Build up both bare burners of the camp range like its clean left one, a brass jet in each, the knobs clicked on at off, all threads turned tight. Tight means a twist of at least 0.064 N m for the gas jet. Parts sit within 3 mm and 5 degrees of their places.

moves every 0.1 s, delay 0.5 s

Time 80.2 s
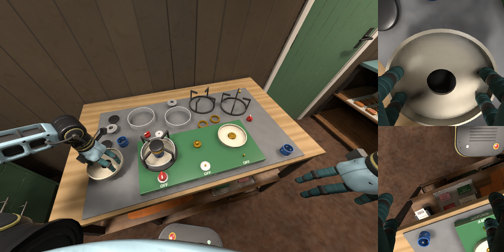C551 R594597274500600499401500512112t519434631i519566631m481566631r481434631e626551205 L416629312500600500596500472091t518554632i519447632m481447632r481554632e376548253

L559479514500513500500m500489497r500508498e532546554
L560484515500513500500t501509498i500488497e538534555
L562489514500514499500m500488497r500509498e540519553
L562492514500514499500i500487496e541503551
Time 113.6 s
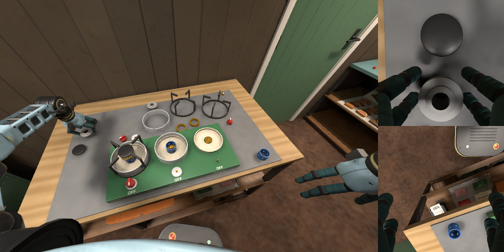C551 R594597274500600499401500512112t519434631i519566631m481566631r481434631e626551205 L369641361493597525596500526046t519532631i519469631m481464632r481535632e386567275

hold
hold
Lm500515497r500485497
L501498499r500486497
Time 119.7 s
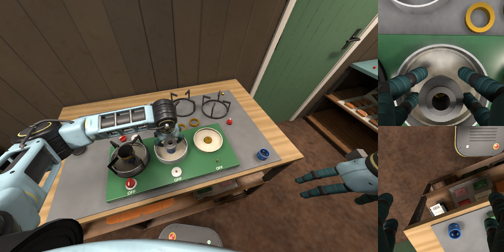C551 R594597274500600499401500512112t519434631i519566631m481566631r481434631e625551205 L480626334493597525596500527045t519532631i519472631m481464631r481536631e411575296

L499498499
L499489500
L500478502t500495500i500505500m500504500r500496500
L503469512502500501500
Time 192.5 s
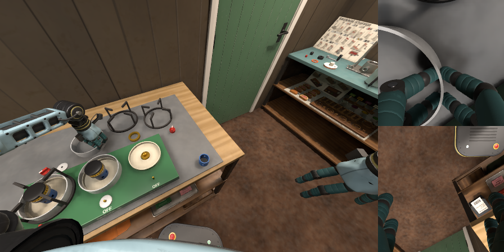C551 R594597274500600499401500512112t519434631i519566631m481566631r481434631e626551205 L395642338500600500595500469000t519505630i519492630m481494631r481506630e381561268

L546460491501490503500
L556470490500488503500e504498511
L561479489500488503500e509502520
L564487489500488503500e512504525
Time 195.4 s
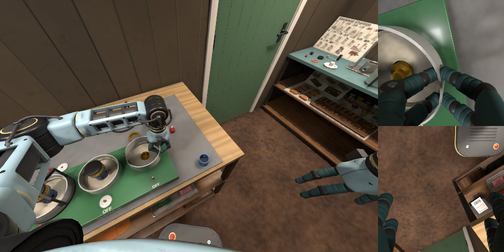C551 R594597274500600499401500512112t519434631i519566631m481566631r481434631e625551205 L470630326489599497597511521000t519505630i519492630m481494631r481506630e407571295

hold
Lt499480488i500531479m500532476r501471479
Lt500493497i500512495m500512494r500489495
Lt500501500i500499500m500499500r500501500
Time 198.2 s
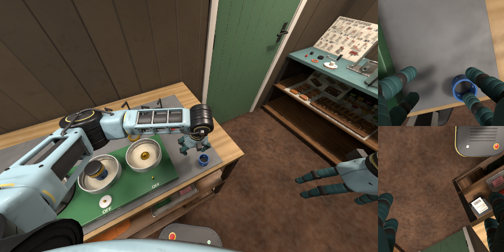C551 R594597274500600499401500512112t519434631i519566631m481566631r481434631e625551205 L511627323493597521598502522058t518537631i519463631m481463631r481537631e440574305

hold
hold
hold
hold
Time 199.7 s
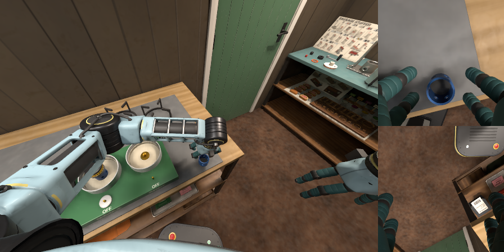C551 R594597274500600499401500512112t519434631i519566631m481566631r481434631e625551205 L517634323494596526598500522058t518537631i519463631m481463631r481537631e444576304

hold
hold
Lt500494500i500506500m500506500r500494500
Lt500488500i500512500m500512500r500488500
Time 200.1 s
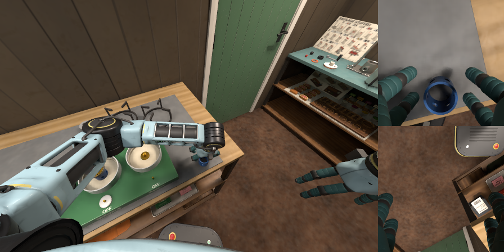C551 R594597274500600499401500512112t519434631i519566631m481566631r481434631e625551205 L517640323495597525598500521058t518537631i519463631m481463631r481537631e444578303

Lt500488500i500512500m500512500r500488500
Lt500499500i500502500m500502500r500498500
Lt500495499i500510498m500512497r500489498
Lt500486495i500524491m500528490r500473491
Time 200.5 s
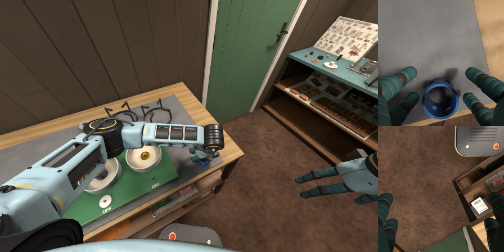C551 R594597274500600499401500512112t519434631i519566631m481566631r481434631e625551205 L517641323495597525598499521056t518536631i519464631m481464631r481536631e444579303

Lt500474490i500539481m500542480r500458480
Lt500478490i500533481m500543477r500456477
Lt500491496i500514492m500539481r500461481
Lt500513506i500478510m500506500r500494500
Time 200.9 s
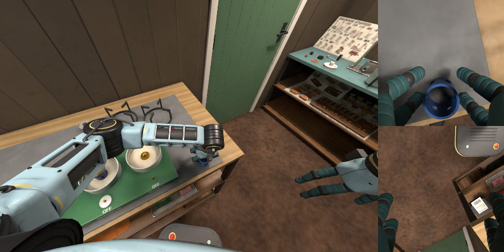C551 R594597274500600499401500512112t519434631i519566631m481566631r481434631e625551205 L517641323495597525598499521038t518527631i519473631m481471631r481530631e444579303

Lt500514506i500477510r500493500
Lt500512505m500508500r500491500
Lm500510499r500489499
Lt500501501i500497501m500511499r500488499
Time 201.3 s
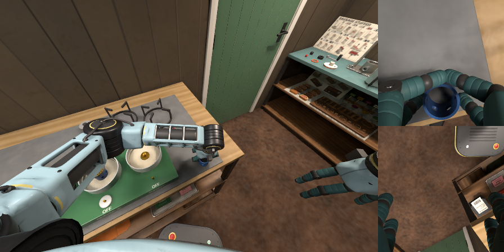C551 R594597274500600499401500512112t519434631i519566631m481566631r481434631e625551205 L517641323495597525598499521000t518510625i519499621m481473631r481528631e444579303

L498499499m500512498r500487498
L495491500m500514498r500486498
L489482500m500515497r500484497
L476475500m500516497r500484497
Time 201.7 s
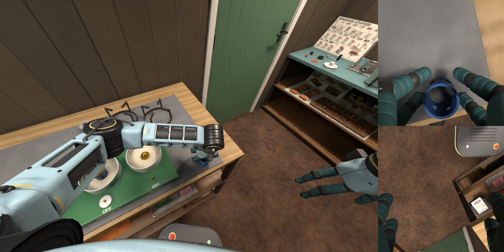C551 R594597274500600499401500512112t519434631i519566631m481566631r481434631e625551205 L517641323495597525598499521028t518523631i519478630m481471632r481529632e444579303

L463472500m500517496r500483496
L451472501m500518496r500482496
L445473501m500519495r500481495
L441476502m500520494r500480494
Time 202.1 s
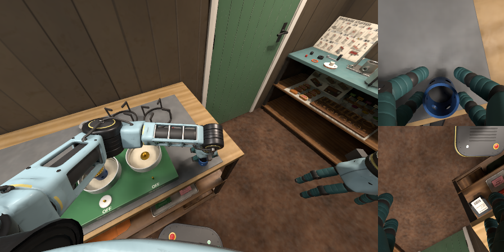C551 R594597274500600499401500512112t519434631i519566631m481566631r481434631e625551205 L516638323495597525598499521029t518523631i519478631m481471633r481528633e442577304

L440478502m500521494r500479494
L440479502m500522493r500478493
L440480501m500523493r500477493
L439482501m500524492r500476492
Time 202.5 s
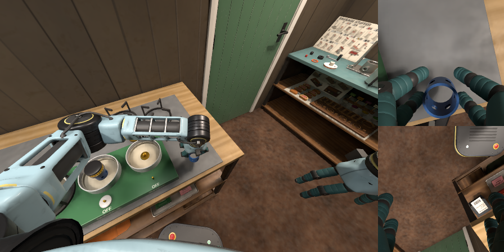C551 R594597274500600499401500512112t519434631i519566631m481566631r481434631e625551205 L501629324496597525598499520029t518523631i519478631m481471633r481528633e427573304

L438486501m500525492
L439492502m500526491r500475491
L443499502m500527490r500474490
L457510501m500528490r500473490
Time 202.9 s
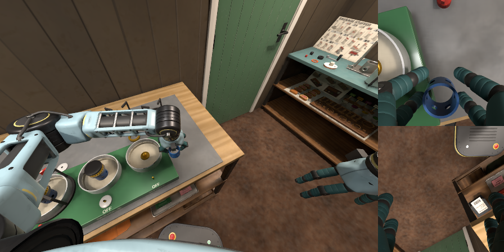C551 R594597274500600499401500512112t519434631i519566631m481566631r481434631e625551204 L480621325496597525598498520029t518523631i519478631m481472632r481528633e407567297

L472517500m500528489r500472489
L487515499m500529489r500471489
Lm500530488r500470489
L499502499m500531488r500470488
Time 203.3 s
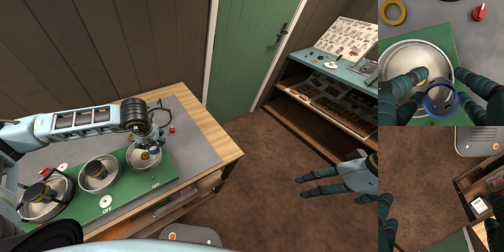C551 R594597274500600499401500512112t519434631i519566631m481566631r481434631e626551205 L459618326496597525598499521029t518523631i519478631m481472632r481528632e391562283

Lm500532487r500469488
Lr500468487
L499500499m500533486r500467487
L499505499501500501500m500534486r500466486
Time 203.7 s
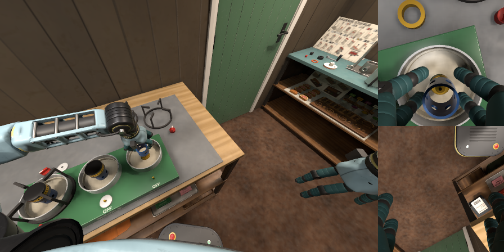C551 R594597274500600499401500512112t519434631i519566631m481566631r481434631e626551205 L452623326496597525598499521029t518523631i519478631m481472632r481528632e387562278

L500511498m500535485
L500515498r500465485
L500515498m500536484r500464484
L499513499500500500500m500537483r500463484
L500511499r500462483
L500508499m500538483
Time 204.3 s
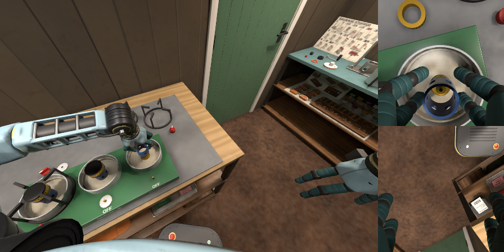C551 R594597274500600499401500512112t519434631i519566631m481566631r481434631e626551205 L452624326495597525598500521029t518523631i519478631m481472632r481528632e387562278

L500507499m500539482r500461482
Lr500460482
Lr500460481
Lm500540481r500459481
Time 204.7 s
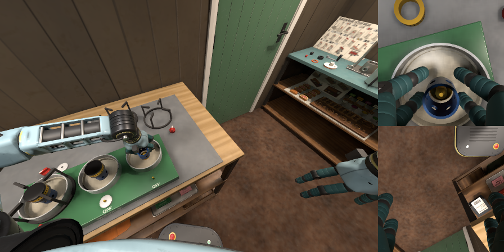C551 R594597274500600499401500512112t519434631i519566631m481566631r481434631e626551205 L452629326494597525598500521029t518523631i519478631m481472632r481528632e387564278

Lm500541481
Lr500458480
Lt500507499i500493500m500536483r500464483
Lt500519500i500481500m500525490r500475490
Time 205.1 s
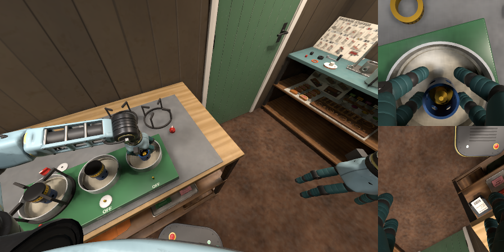C551 R594597274500600499401500512112t519434631i519566631m481566631r481434631e626551205 L452631326494597525598500521029t518523631i519478631m481472632r481528632e388565279

Lt500520500i500479500m500520492r500480492
Lm500517493r500483493
Lm500515495r500485495
Lm500512496r500488496
Lm500509497r500491497
Lm500506498r500494498
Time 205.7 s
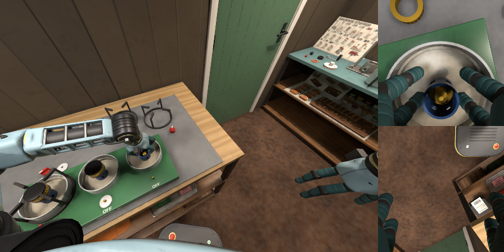C551 R594597274500600499401500512112t519434631i519566631m481566631r481434631e626551205 L452632326494597525598500521063t518541631i519461631m481472631r481528631e388565279

Lm500503499r500496499
Lm500501500r500499500
Lm500498500r500502501
Lm500496500r500505501
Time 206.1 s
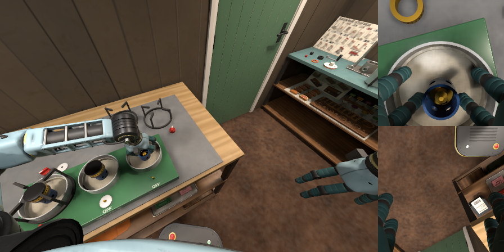C551 R594597274500600499401500512112t519434631i519566631m481566631r481434631e626551205 L452632326494597525598500521071t518544631i519456631m481471630r481529630e388565279

Lm500493501r500507501
Lm500490501r500510501
Lm500490501r500510500
Lm500492500r500508500
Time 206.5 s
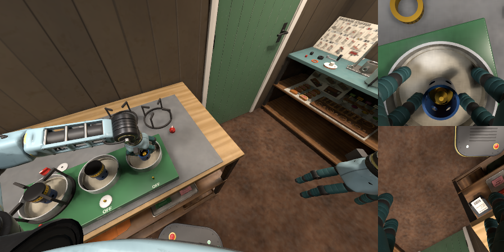C551 R594597274500600499401500512112t519434631i519566631m481566631r481434631e626551205 L452632326494597525598500521072t518544631i519456631m481470630r481530630e388565279

Lm500495500
Lr500503500
L499498499
L499488499
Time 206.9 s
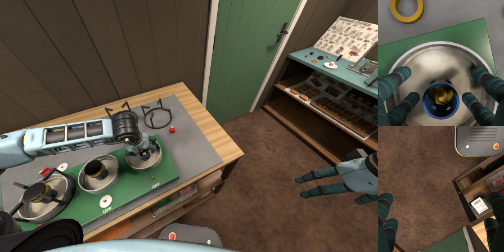C551 R594597274500600499401500512112t519434631i519566631m481566631r481434631e626551205 L452631326494597525598500521072t518544631i519456631m481461631r481539631e388565279

L497476500
L488464505501499500500
L476458511501498500500
L461464519502496501500
L450476525503496501500
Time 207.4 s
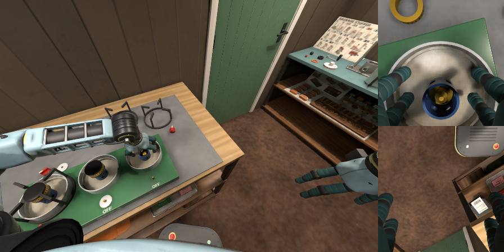C551 R594597274500600499401500512112t519434631i519566631m481566631r481434631e626551205 L452631326494597525598500521072t518544631i519456631m481457631r481544631e387564278

L443490529504495501500
L440499530504495501500
L439504530504495502500
L439506530504495502500
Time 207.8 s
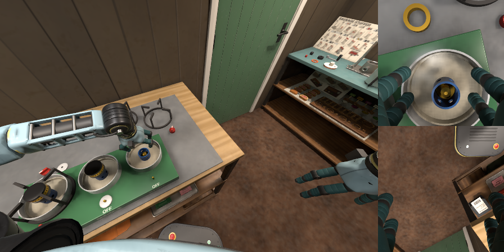C551 R594597274500600499401500512112t519434631i519566631m481566631r481434631e625551205 L447619328494596526597500522072t518544631i519456631m481456631r481544631e383559274

L440507530504495502500
L440508530504495502500
L440508530505495502500
L440508530505495502500
